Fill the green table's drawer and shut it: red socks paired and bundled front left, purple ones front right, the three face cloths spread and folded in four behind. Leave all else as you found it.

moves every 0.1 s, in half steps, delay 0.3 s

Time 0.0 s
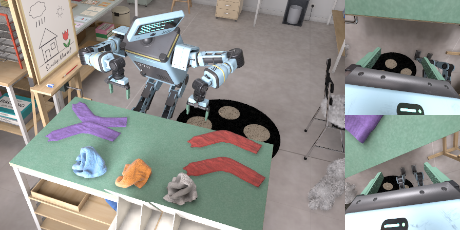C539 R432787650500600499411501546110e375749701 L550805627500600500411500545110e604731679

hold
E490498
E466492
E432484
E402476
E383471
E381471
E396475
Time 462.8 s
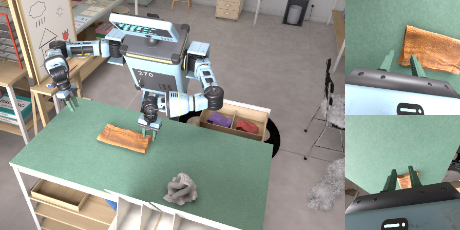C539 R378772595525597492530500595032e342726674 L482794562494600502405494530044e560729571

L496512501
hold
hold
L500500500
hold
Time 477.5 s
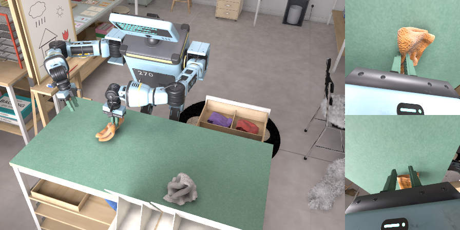C539 R378772595525597492530500595032e342726674 L435787578497600501405497530010e513728576

L504456499
L513464496499500498500
L527470494
L541474492
L553476489
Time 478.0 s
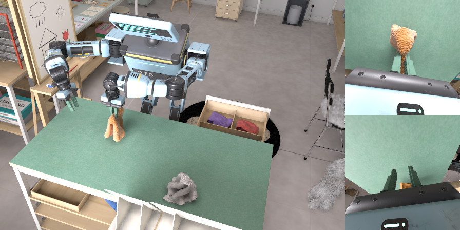C539 R378772595525597492530500595032e342726674 L436770578499600500405499530010e512720577

L563480486e560486483
L568484484e564490484
L561492487e559496487
L545498491e541498492
L524500495
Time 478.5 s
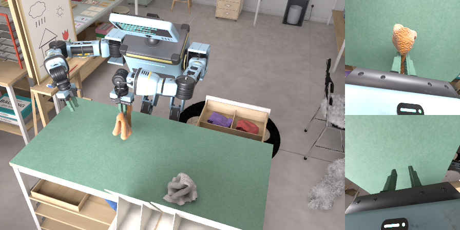C539 R378772595525596492530500595032e342726674 L449764575500600500405500530010e523716573

hold
L500500500
hold
hold
hold
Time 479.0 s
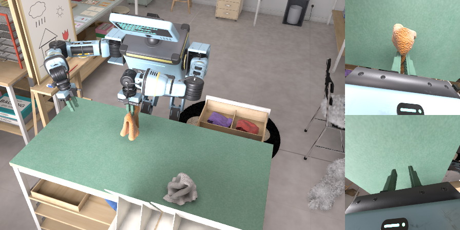C539 R378772595525597492530500595032e342726674 L458763574500600501405500530010e533716571

hold
hold
hold
hold
hold
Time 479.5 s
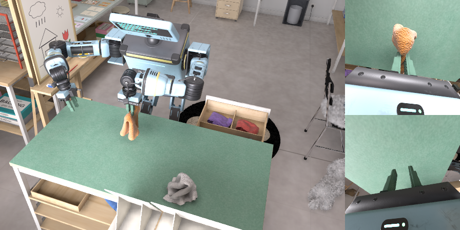C539 R378772595525597492530500595032e342726674 L458763574500600501405500530010e533715571

hold
hold
hold
hold
hold
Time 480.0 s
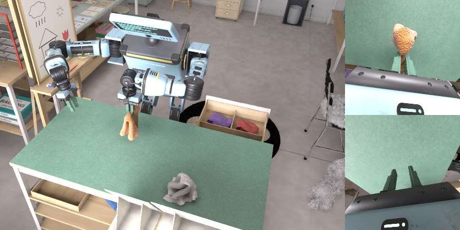C539 R378772595525597492530500595032e342726674 L458763574500600501405500530010e533715571

hold
hold
hold
hold
hold
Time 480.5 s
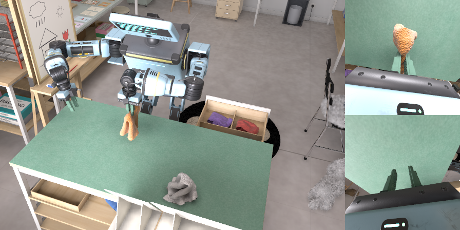C539 R378772595525597492530500595032e342726674 L458763574500600501405500530010e533715571

hold
hold
hold
B494500500
B483500500
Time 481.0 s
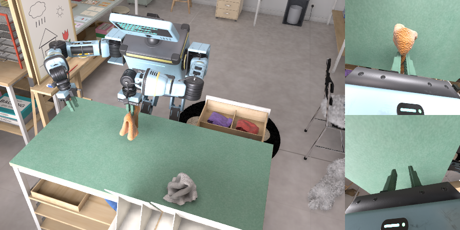C539 R378772595525597492530500595032e342726674 L458763574500600501405500530010e533715571

B469500500
R502496508500500500500 B457500500
B447500500
B442500500
B441500501
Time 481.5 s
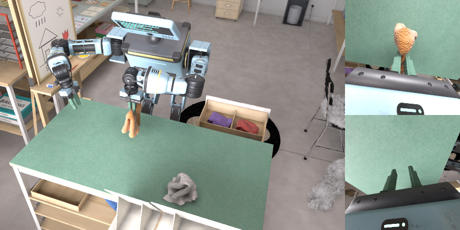C539 R381773604525597492530500595032e344726681 L460763582500600501405500530010e535715578

B443500501
B447500500
B455500500
B466500500
B479500500
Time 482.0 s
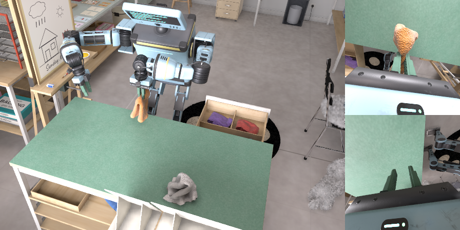C539 R390772635525597492530500595032e353726710 L469763613500600500405500530010e544715608

hold
hold
hold
hold
hold
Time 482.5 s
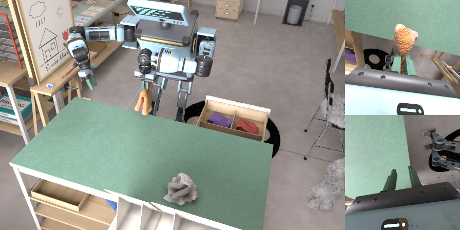C539 R394772647525597492530500595032e358726726 L473763626500600500405500530010e549715623

hold
hold
hold
hold
L520500496
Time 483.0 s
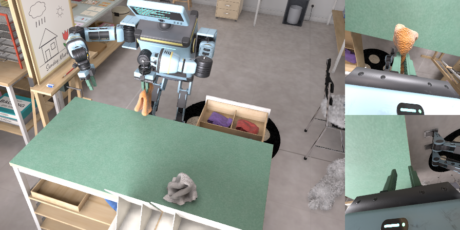C539 R393772647525597492530500595032e357726725 L473763625500600501405500530010e549715623

L541500490
L565500486498500501500
L580500483
L587500483498500499500
L589500485498500499500e590496507
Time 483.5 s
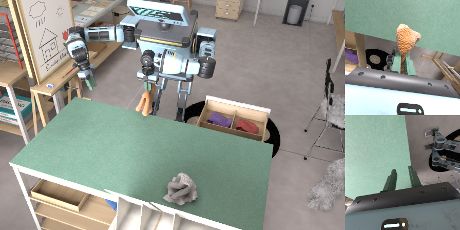C539 R393772647525597492530500595032e357726725 L479763624500600500405499530010e553716622

L588500487498500499500
L587500490498500499500
L587502491498500499500
L587500491498500501500
L587500491498500501500
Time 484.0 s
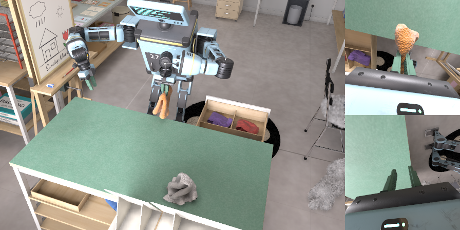C539 R393772647525596492530500595032e358726725 L503763620499600498405500530010e577716623

L587500491498500499500
L588502493498500499500e584500545
L591504497496500499500
L596506499496500499500
L600510500
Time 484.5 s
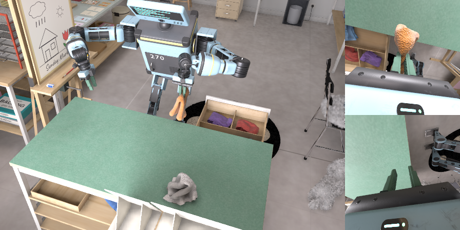C539 R393772647525597492530500595032e358726725 L525763618498600496405500530010e600719631

L597516503496500501500
L589520506
L571526507496500499500
L552534506496500499500
L533558507494500502500
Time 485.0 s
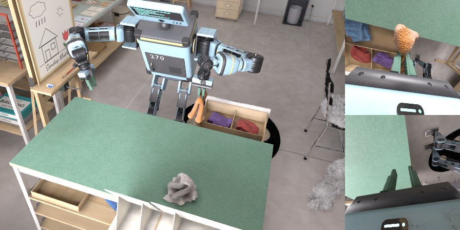C539 R393772647525597492530500595032e358726725 L553767619497600492405499531010e623722649

L523582506494498502500
L511590501494500502500
L501584498494500502500
L496568495494500502500
L496548493494500502500
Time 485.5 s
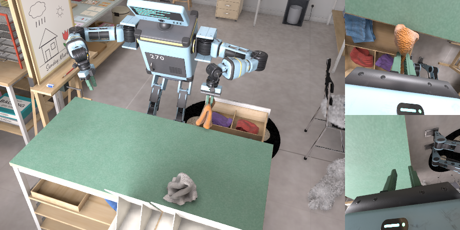C539 R393772647525597492530500595032e357726725 L565782621496599487405500530010e634726664

L499526496
hold
hold
hold
hold
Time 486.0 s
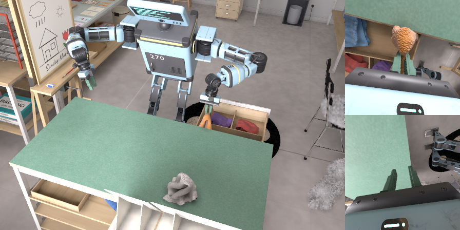C539 R393772647525597492530500595032e358726725 L564796620495598483405500530010e634730664

hold
L499498498
hold
L499500498
hold
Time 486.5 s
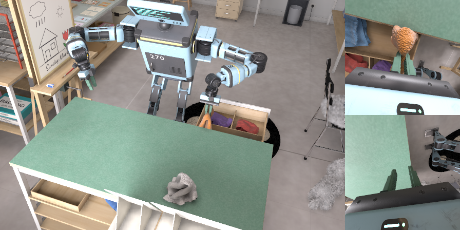C539 R393772647525597492530500595032e357726725 L564796620495598483405500530010e634730664

hold
hold
hold
hold
hold
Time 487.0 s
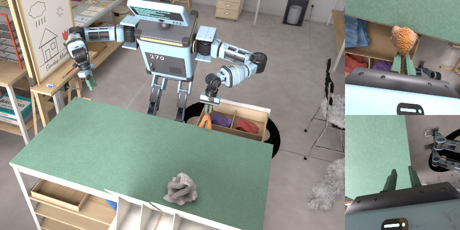C539 R393772647525597492530500595032e358726725 L564796620495598483405500530010e634730664

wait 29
L498510499
L493524498498500501500
L492536494496500501500e492502488
L491544492496500501500
L493542492496500501500
L498542494496500499500
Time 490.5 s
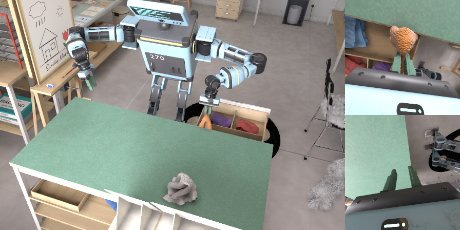C539 R393772647525597492530500595032e358726725 L564800619494598483405500530010e633730663

L508536491495498497500
L522534489496498493500
L533530486495498491500
L541530484495498491500
L543528483496498493500
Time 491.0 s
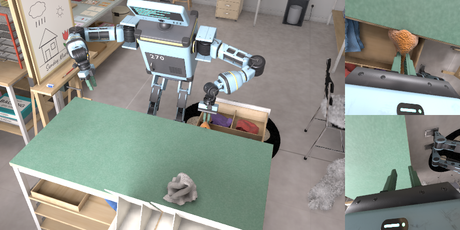C539 R393772647525597492530500595032e357726725 L564811617495598479404502529010e631733661

L540528486496498493500
L537528485496498493500
L535528486498498492500
L538526487498498492500
L536526488498498494500
